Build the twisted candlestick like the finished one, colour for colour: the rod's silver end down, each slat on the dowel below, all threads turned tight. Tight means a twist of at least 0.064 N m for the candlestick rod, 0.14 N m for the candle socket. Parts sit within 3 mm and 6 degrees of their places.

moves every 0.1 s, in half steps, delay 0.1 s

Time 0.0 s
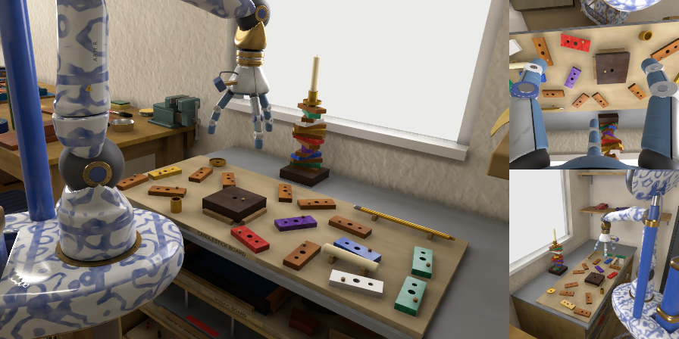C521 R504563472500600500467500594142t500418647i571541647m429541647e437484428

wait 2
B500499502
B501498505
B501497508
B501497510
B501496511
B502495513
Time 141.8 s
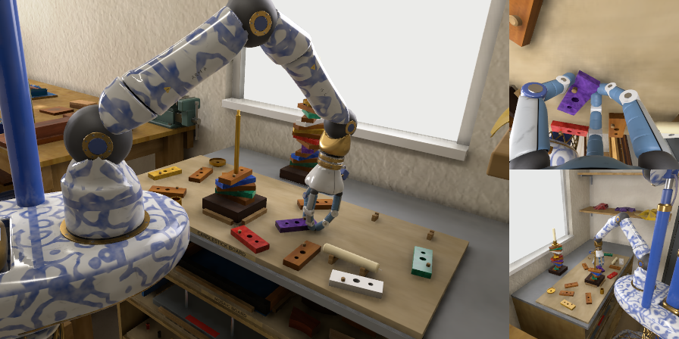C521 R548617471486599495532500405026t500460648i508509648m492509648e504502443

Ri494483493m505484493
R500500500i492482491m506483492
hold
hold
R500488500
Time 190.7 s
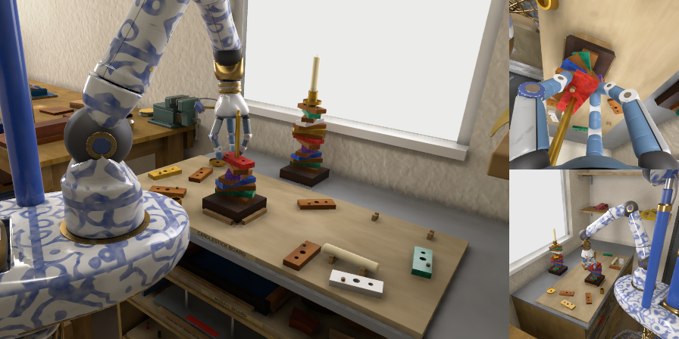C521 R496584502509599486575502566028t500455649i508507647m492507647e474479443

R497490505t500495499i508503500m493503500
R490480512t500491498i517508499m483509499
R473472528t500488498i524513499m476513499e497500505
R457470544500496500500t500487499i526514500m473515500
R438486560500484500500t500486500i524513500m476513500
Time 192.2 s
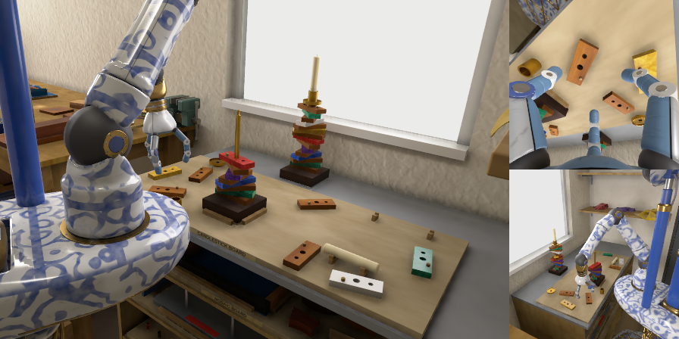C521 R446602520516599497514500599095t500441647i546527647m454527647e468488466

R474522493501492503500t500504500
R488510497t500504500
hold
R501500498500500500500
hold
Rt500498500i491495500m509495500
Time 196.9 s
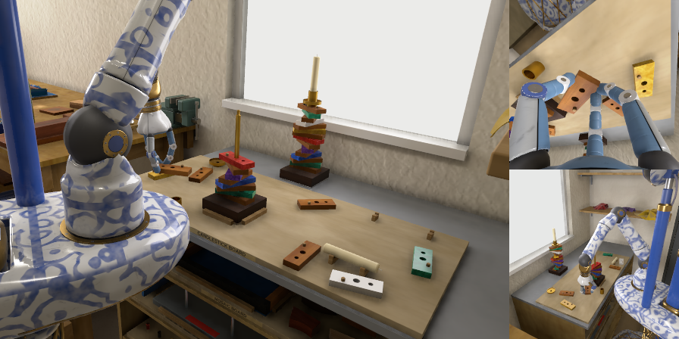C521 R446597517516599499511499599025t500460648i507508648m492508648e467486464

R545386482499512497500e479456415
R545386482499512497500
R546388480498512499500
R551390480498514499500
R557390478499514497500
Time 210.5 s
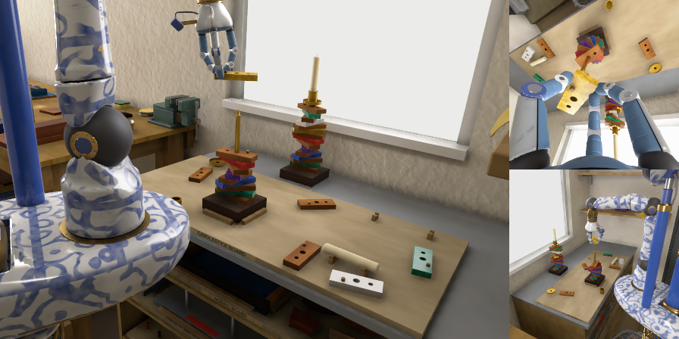C521 R488532497519598496501504600025t500457649i507505646m493505646e434470430

hold
hold
hold
R500510500
R500524500
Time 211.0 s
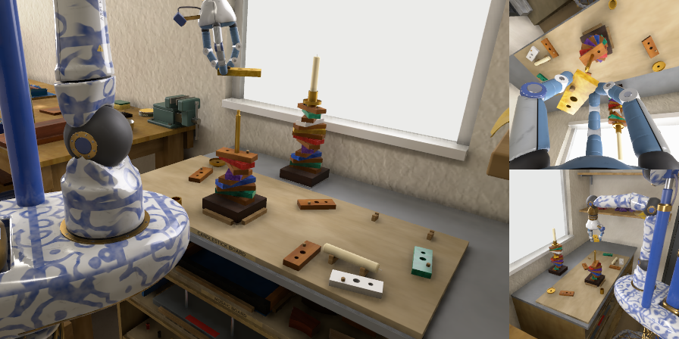C521 R489531496519598495501505600025t500457649i507505646m493505646e434470430

R501546503497500501500
R501564503
R502570501497500501500
R499564502
R499556502
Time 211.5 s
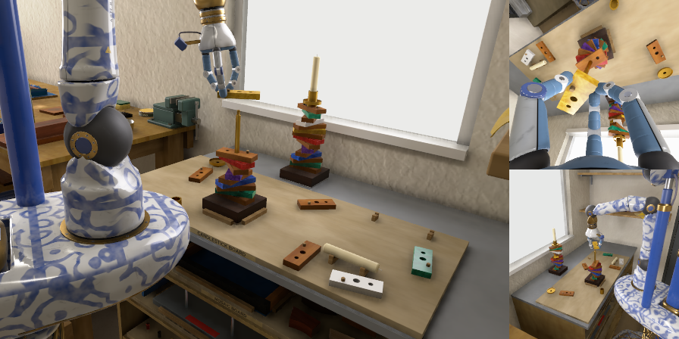C521 R489547496519598492502507600025t500457649i507505646m493505646e442470430

R500546500
R500532500
R500518500
R500508500
hold
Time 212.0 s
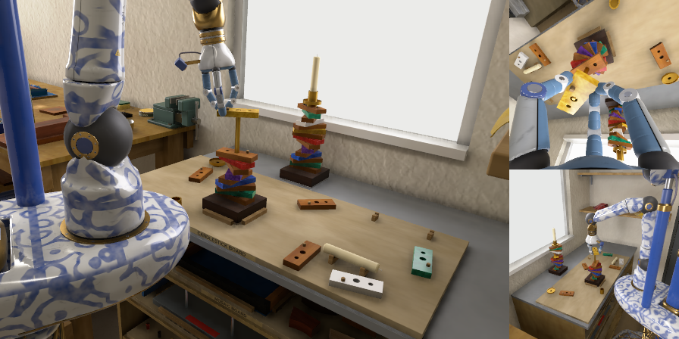C521 R489554496519598493501507600025t500457649i507505646m493505646e446470429

hold
hold
R503508499500500504500
R503522499500500507500
R503542499500502507500e555508495
R500560500
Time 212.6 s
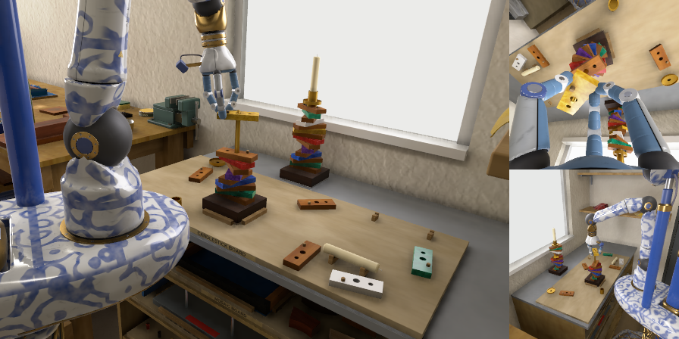C521 R489557496516598493501507600025t500457649i507505646m493505646e451470429

R502568501501500503500
R500568500501500503500
R500552500
R500532500
R500520500
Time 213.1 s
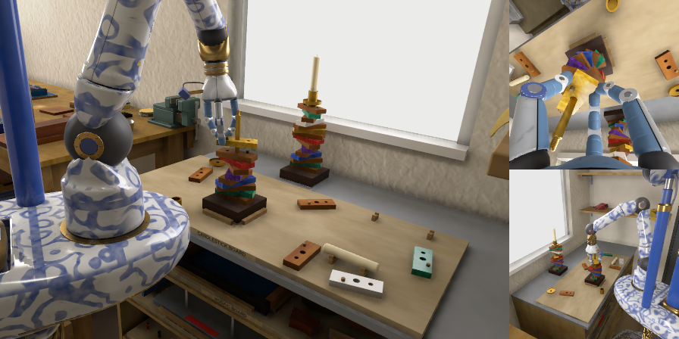C521 R489574497513599492502507600025t500457649i507505646m493505646e466474431

R500514500501502498500
R500512500500502496500
R497510501
R500504500499500497500
R500500500
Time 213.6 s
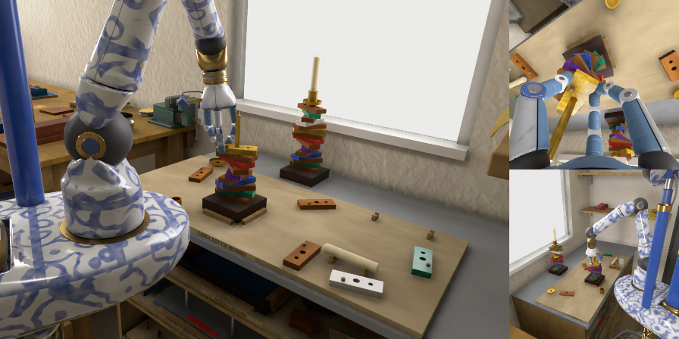C521 R489578497515599493503507600025t500457649i507505646m493505646e467474432

hold
hold
Rt500515497i500499500m500499500
Rt500505499m500499500
Rt500499500i501500500m499500500
Rt500498500
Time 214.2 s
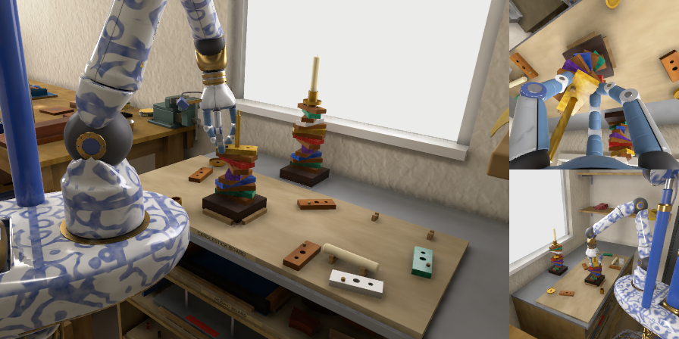C521 R489578497516598492503507600026t500457649i507507647m492507647e467474432

Rt500498500i502499499m498499499
R498498499t500498500i503500500m497500500
R496490500t500496499i508503500m492503500
R487482501t500492498i518509500m482509500
R467474507500496500500t500490498i525514500m475514500
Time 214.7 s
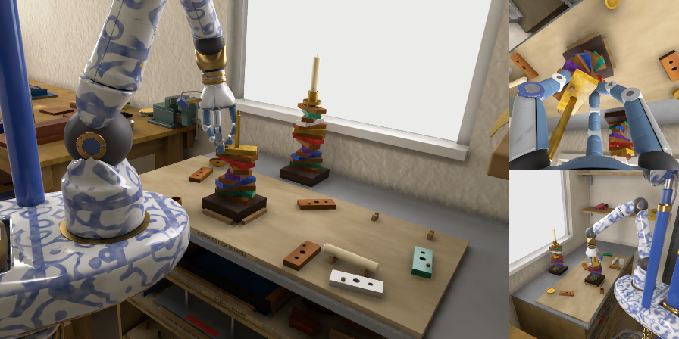C521 R489577497515599492503507600033t500452649i511507646m489507646e466474432

R449472520500490500500t500488499i526515501m474515501
R444494550502472501500t500486499i523513500m477513500
R449520579503450502500t500491500m485509500
R458542587503428502500t500497500e578538556
R460552584506414502500t500502500i504502500e577546557
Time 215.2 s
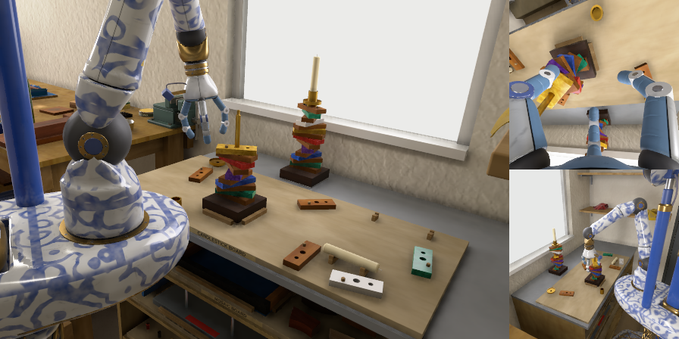C521 R477574506516599497482506598094t500434647i543525646m457525647e467475436

R461562579505414503500t500504500
R462572578505418503500t500504500
R466580575505430503500t500504500
R467580569505440503500t500505500
R472574558503450502500t500505500
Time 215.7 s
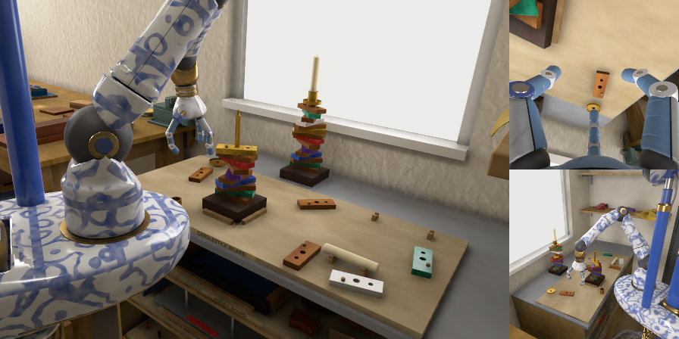C521 R465594530510599511418502557096t500439647i546527646m454527647e486494459

R477564550503460502500t500505500
R485544533503474502500t500504500
R492526519502484501500
R496512509
hold
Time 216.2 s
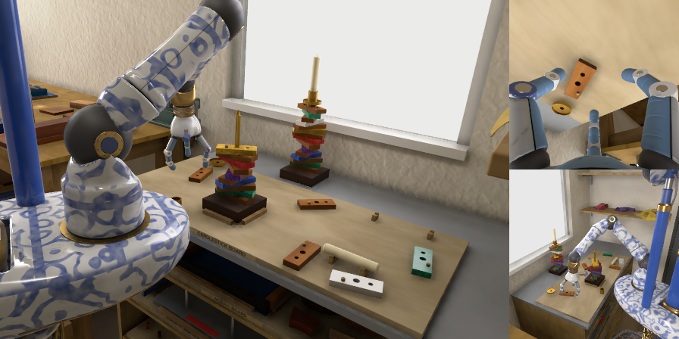C521 R460606540505599514405500532092t500445647i546527646m454527647e489503469

R500500500
hold
hold
Re477480502
Re447460504
Re435454505
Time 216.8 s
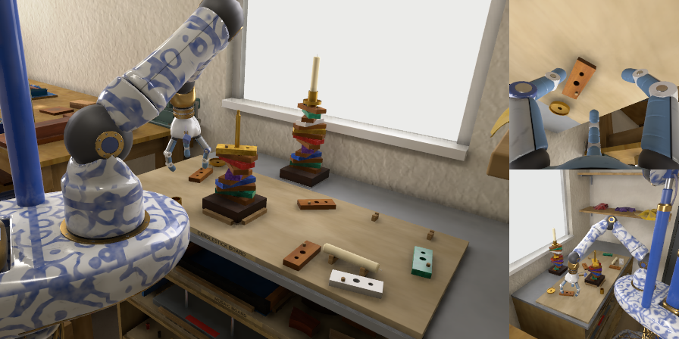C521 R460607540505599514405500532092t500446647i546527646m454527647e484499469

Re435460505
Re436466506
R500498500e439472506
Re442476505
R500498500e456484505
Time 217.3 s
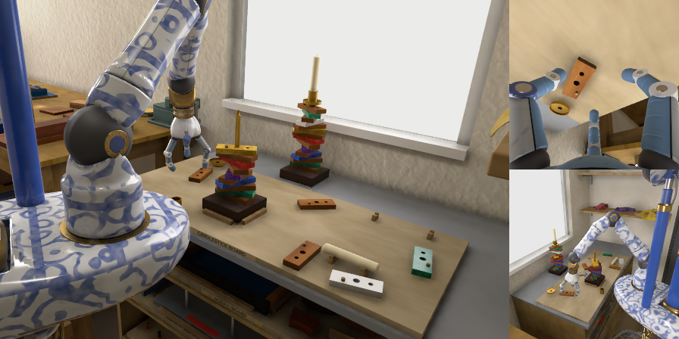C521 R460607540504599514405500532092t500446647i546527646m454527647e470492470

Re479492503
R502498501
hold
hold
Rt500498500i493496500m507496500
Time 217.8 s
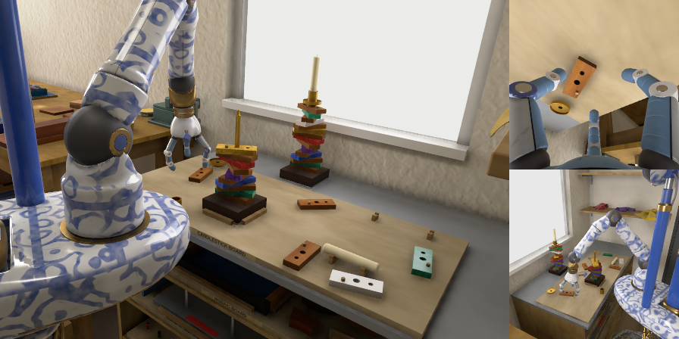C521 R460607540505599514405500532092t500446647i546527646m454527647e464490471

Ri490494501m511494501
Ri494497503m506497503
Ri494497503m506496503
Ri494496503m506496503
Ri492495502m508495502
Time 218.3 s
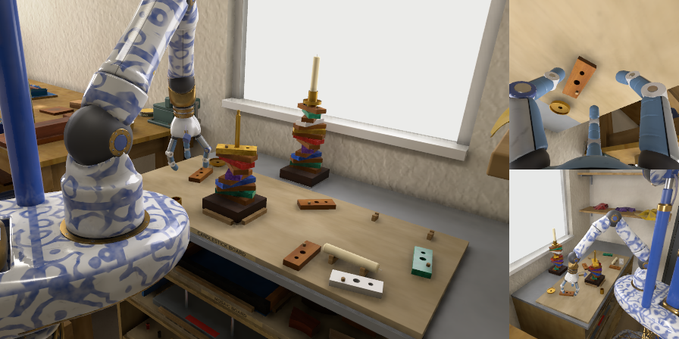C521 R460607540505599514405500532080t500444647i538522649m462522649e464490471

Ri491495501m509495501
Ri490494500m511494500
Ri489494499m511494499
Ri489494499m511493498
Ri489494498m511493498
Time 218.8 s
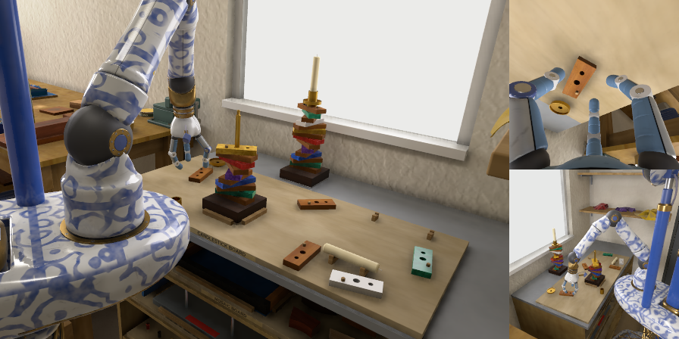C521 R460607540505599514405500532059t500444647i524514650m476514650e464490471

Ri489494498m511494497
R500502500i489494497m510494497
R500510500503498499500i492495498
R500520500m504498499
R501536498
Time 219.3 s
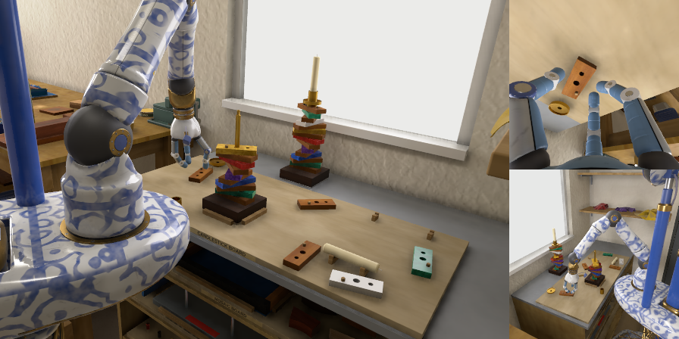C521 R460608540505599515405500531037t500444647i510506647m490505647e464490472

R500546500
R500542500
R500528500
R501514498
hold
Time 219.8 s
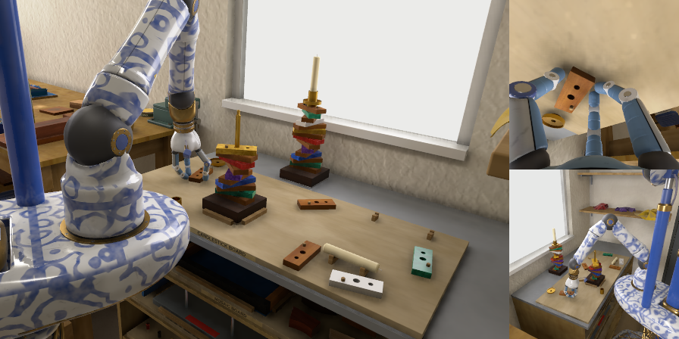C521 R460618540505599515405500531035t500444647i508505647m491505647e465495477

hold
hold
Rt500520500i499499500m502499500
hold
Rt500519500
Rt500520498i498498499
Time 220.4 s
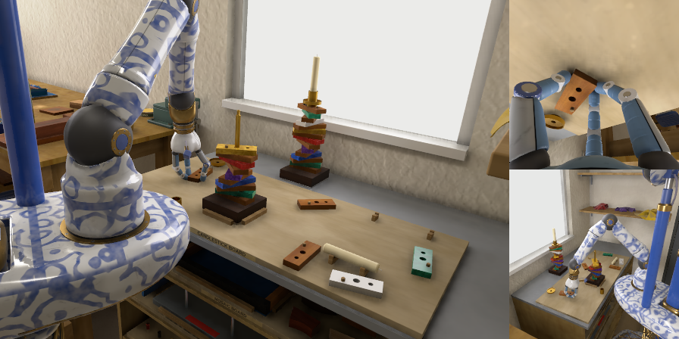C521 R460618540505599515405500531027t500456648i508506647m492506647e464495477

Rt500521496i498494498m502495498
Ri497491497m503491497
Ri497485495m504487495
Ri495484493m505484493
Ri493483492m507483492
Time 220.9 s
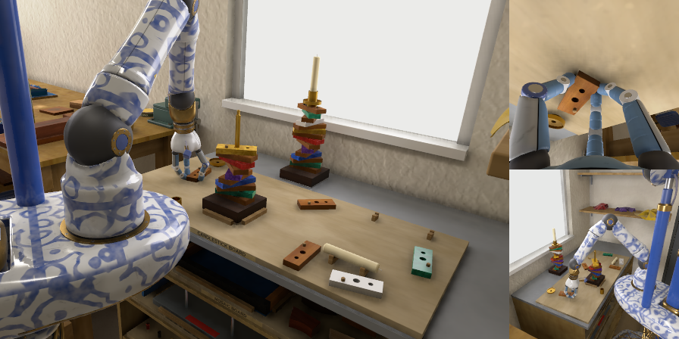C521 R460618540505599515405500531026t500460648i508508648m492508648e464495477

R500500500
hold
hold
R500488500
R501470498
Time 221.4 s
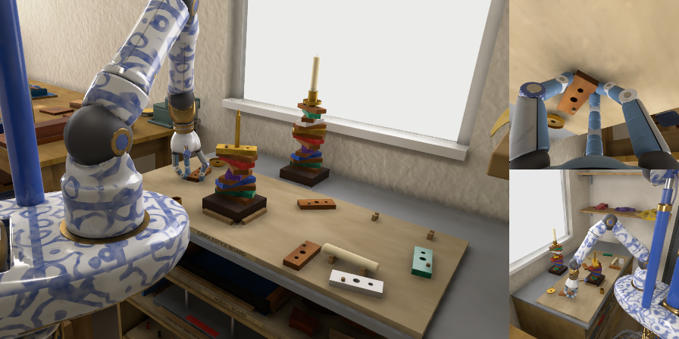C521 R460618540505599515405500531025t500458648i507506647m493505647e464494476

R506444487500504500500
R514424475500508500500
R522408459500516500500
R530402446501522498500
R533400438501528498500
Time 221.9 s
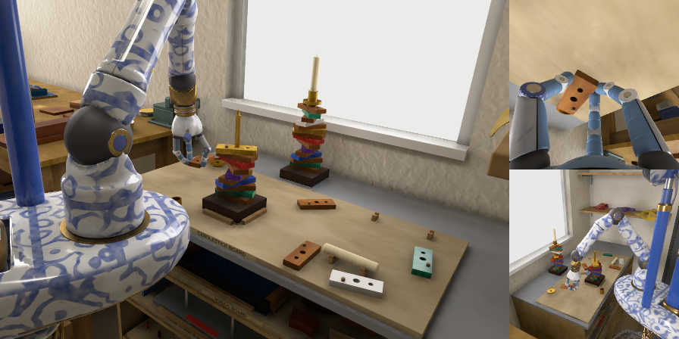C521 R463602535506599516407500537025t500457648i507506647m493505647e463485465

R533400438500532500500
R532402440500532500500
R534400441498534499500
R533400438498536499500
R534398436498536499500
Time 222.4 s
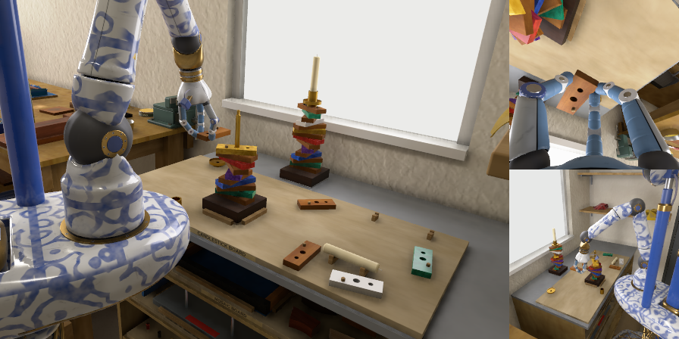C521 R472575519512598514421500562025t500457648i507506647m493505647e453472441

R535400439498536499500
R535398439499536497500
R535400439499532497500
R533400438498530499500
R531408444498526499500
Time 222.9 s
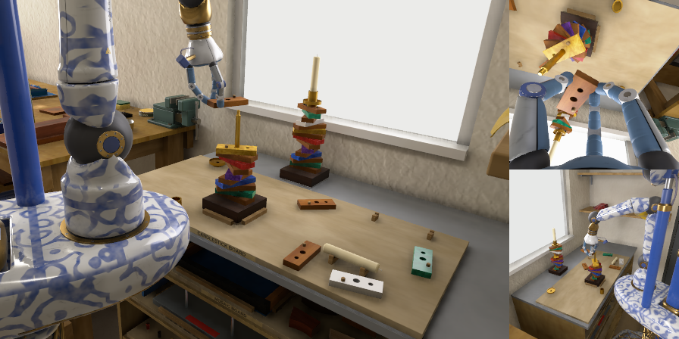C521 R481549503517598510445501583025t500457648i507506647m493505647e438469424

R529424452498520499500
R520444465498514499500
R513466480498508499500
R508484491
R504494498500502500500
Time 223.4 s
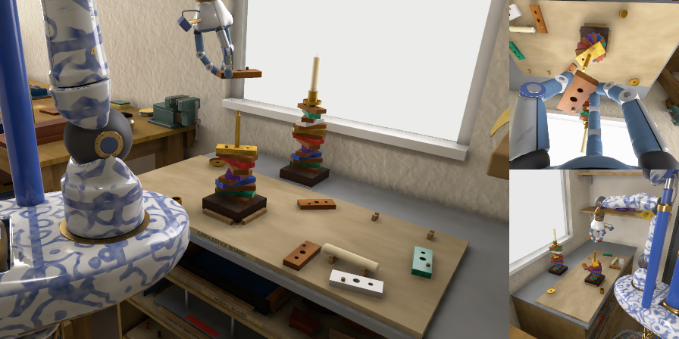C521 R487531492519598507459502591025t500457648i507506647m493505647e432470419

hold
hold
R500512500
R500526500497500501500
R499546502
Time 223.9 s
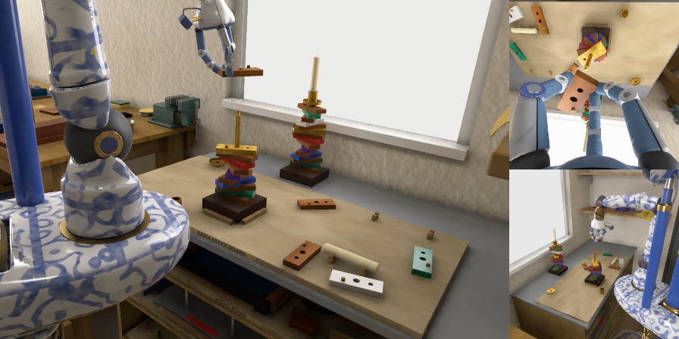C521 R488531492519598507459502591025t500457648i507506647m493505647e432470419

R498562503497500501500
R499570502
R500566500
R500556500
R498546499500500500500
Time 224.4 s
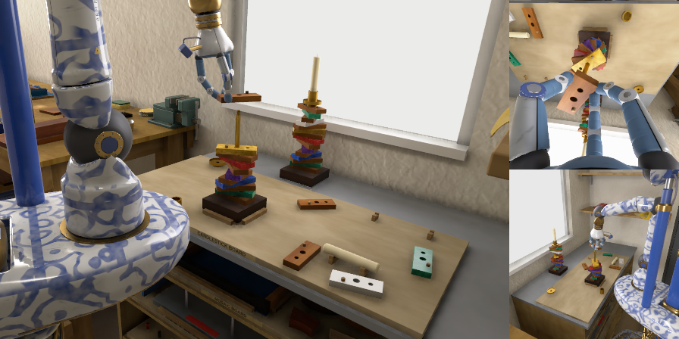C521 R488547492519598505460504591025t500457648i507506647m493505647e434469421

R498532499
R500518500
R500508500
hold
hold
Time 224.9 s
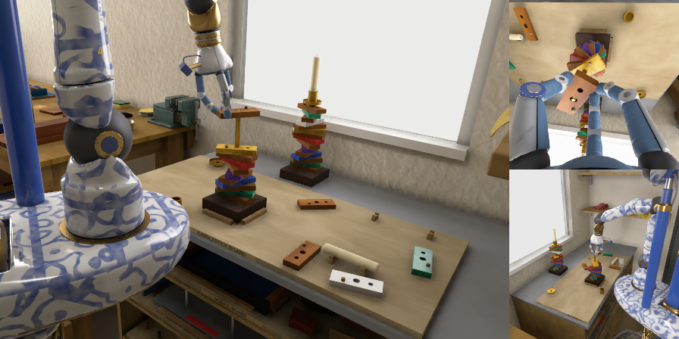C521 R487555492519598504459504591025t500457648i507506647m493505647e436469422

R503506499498500503500
R503518499496500507500
R502538501496500507500
R502554501498500506500
R500556500500502504500
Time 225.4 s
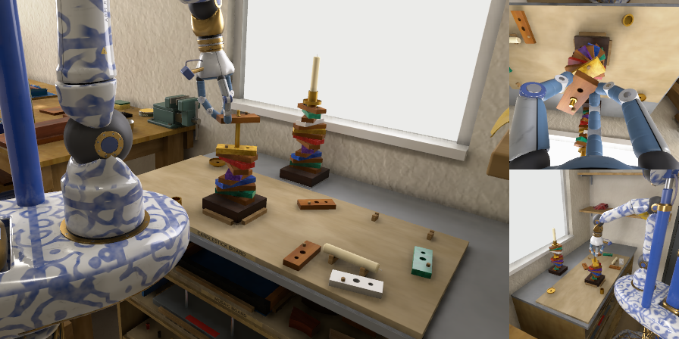C521 R488559492515599502459504591025t500457648i507506647m493505647e439469425

R500554500
R500542500
R500526500
R500516500
R500512500501500498500
